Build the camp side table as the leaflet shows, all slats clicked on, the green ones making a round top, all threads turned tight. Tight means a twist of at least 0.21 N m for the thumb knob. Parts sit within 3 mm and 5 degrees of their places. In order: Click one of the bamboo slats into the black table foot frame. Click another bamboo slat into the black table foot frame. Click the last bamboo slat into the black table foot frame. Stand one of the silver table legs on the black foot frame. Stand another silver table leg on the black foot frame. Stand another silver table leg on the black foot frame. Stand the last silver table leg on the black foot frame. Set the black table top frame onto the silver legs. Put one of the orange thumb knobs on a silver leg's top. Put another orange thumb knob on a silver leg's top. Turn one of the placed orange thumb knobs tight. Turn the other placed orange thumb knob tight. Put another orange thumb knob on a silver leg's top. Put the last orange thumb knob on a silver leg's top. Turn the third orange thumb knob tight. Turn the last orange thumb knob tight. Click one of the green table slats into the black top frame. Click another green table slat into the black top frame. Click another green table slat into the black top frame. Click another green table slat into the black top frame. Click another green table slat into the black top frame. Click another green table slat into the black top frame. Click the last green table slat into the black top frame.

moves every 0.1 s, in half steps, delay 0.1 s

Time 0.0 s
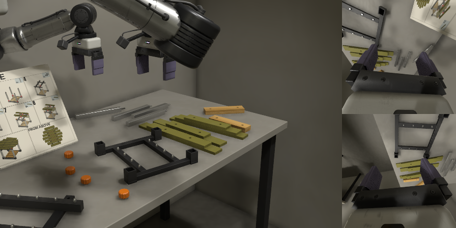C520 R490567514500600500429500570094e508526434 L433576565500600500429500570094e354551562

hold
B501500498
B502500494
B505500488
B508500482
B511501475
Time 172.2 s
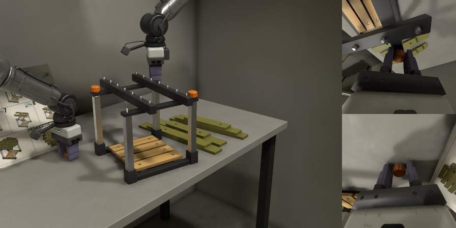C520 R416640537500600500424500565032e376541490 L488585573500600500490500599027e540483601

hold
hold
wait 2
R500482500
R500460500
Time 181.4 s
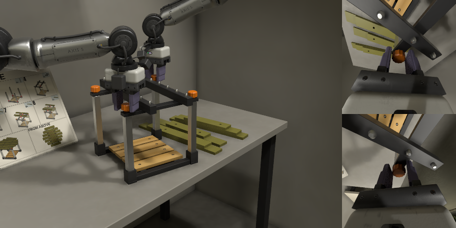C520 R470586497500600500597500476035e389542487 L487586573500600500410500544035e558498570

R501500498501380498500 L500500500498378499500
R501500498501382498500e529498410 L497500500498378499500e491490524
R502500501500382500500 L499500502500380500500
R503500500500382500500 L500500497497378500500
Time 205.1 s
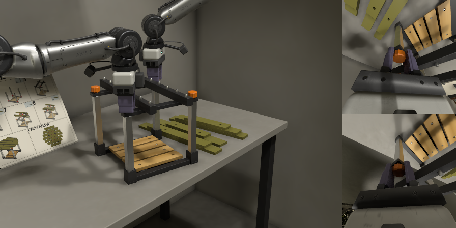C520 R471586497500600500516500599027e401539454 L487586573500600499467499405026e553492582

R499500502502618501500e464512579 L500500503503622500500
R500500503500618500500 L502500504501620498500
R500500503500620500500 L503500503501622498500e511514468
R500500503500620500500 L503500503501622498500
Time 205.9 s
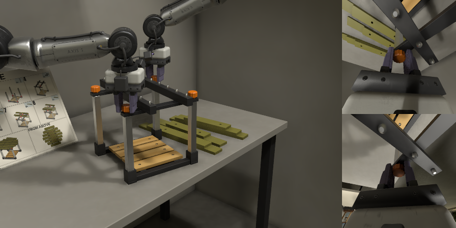C520 R470586496500600500596500473027e389541489 L488586573500600500411500545027e557497571

R502500504500620500500 L501500498501624498500e508522452
R502500501500620500500e506480562 L498500499502622501500
R502498501500592500500e505492525 L498500499500594500500
R502498501500544500500 L498500499500548500500
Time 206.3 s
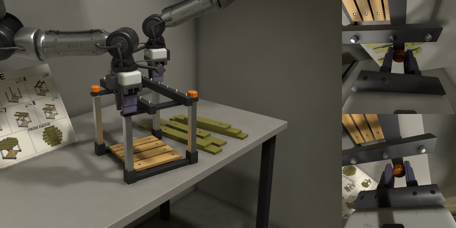C520 R470587497500600500546500411027e389536506 L488586573500600500475500597028e559501562

R502498501500514500500
L499500502
hold
hold
R502498501500500500511 L499500502500500500512
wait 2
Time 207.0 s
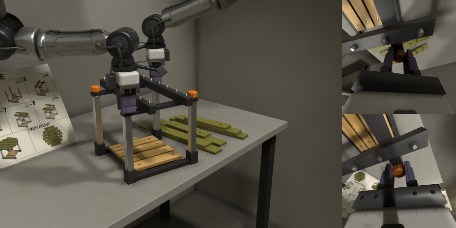C520 R470586497500600500536500407027e389536506 L488586573501600500487500599026e559502560

hold
hold
hold
R500498500 L501498498
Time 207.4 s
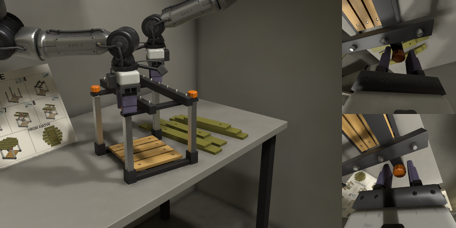C520 R471586497500600500536500407038e389536506 L488586573501600500487500599038e559502560

R500484500 L501492498
R500464500500498500500 L500482500e505484517
R498440499500486500500 L500470500e507472529
R496426499500468500500e500506482 L500462503e508470528
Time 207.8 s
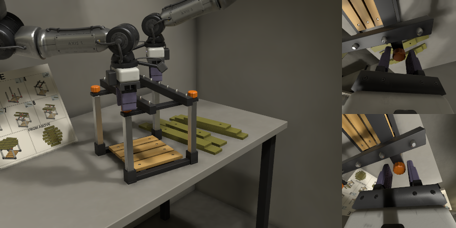C520 R470583497500600500536500407038e389536507 L488585573501600500487500599038e559501561

R494430498500446500500e500514462 L500466500e510478516
R494444495500430500500e502520447 L500476497
R497456497500420500500e508518439
R500464500500418500500e513516436 L500496500
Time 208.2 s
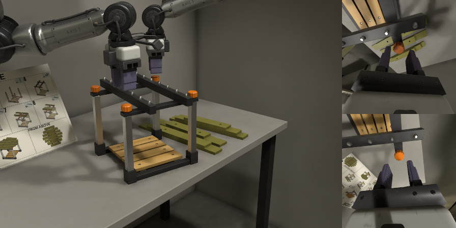C520 R469569497500600500565500424038e389538501 L488578573501600500487500599038e561496565

R504470501500422500500e519512438
R506476502502432501500e521510445
R506482502502454501500
R504490501500476500500
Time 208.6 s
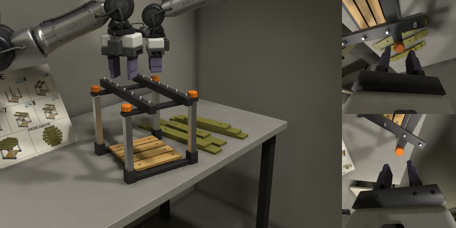C520 R470563497500600500595500469038e392541488 L488577573501600500487500599038e561496565

R502496501500492500500
hold
hold
R500500500500500500500
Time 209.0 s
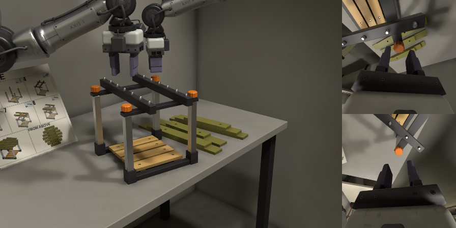C520 R470561497500600500598500480038e394541486 L488577573501600500487500599038e561496565

hold
B500501498
B499505492
B497509483
B495515474
B493520466
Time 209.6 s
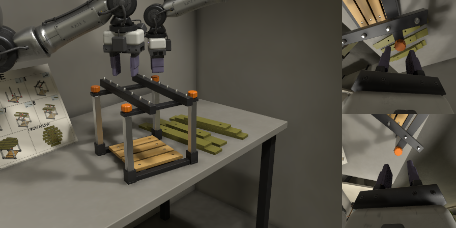C520 R471561497500600500597500478038e394541488 L490578573501600500489500599038e563496563

B491525458
B489529450
B486533443
B482537437
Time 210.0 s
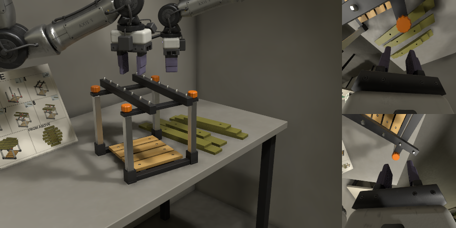C520 R476561500500600500594500467038e399541500 L504578573501600500500500600038e575496556

B479541431
B475544425
R503500499 B470546420
B466547417
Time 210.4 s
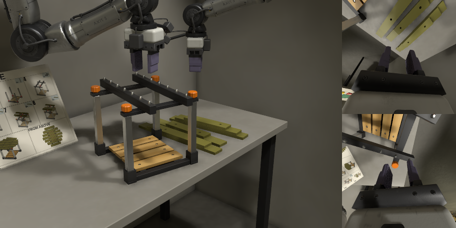C520 R485561507500600500586500449038e408541521 L526577573501600499519500598038e592496542

B462547415
B458545413
B454543412
B451540412
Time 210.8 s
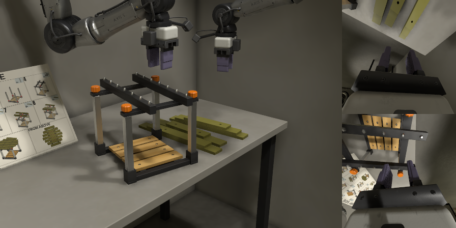C520 R494561518500600500571500430038e424541550 L550577572500600499542500591038e607496526

B450537413
B449534414
B449529417
B450524420
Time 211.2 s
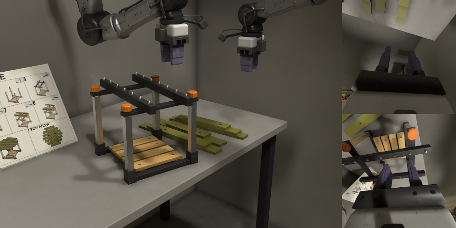C520 R503561531501600500552500415038e443541580 L570577570500600499563500577038e615496512

B452519424
B455515429
B459512435
B464509442
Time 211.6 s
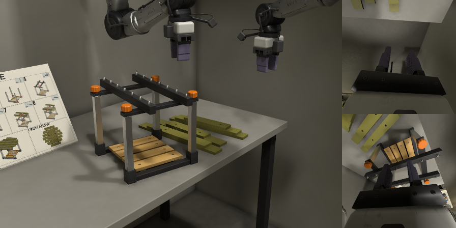C520 R509561545500600500532500405038e461541605 L583577568500600499579500562038e614496501

B468506448
B473504455
B478502463
B483501472
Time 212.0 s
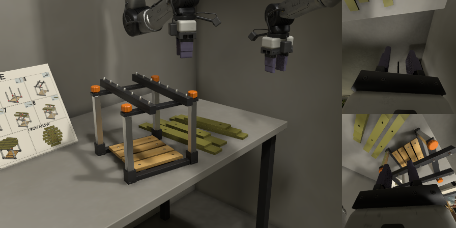C520 R512561554500600500517500401038e474541621 L589578566500600499587500549038e609496495

B489501481
B494501490
hold
hold
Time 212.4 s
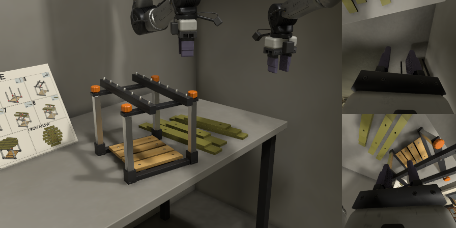C520 R514561558500600500511500401038e479541627 L591577565500600499590500544038e606496493

hold
hold
hold
hold
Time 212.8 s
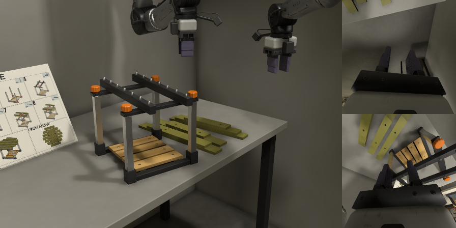C520 R513561558500600500511500401038e479541627 L591578565500600499590500544038e606496493

R491498508 L494500499500488500514
R478498517 L486500500500472500500
R444502536500506500500 L468508499500448500500
R416510551500512500500 L451518498500426500500
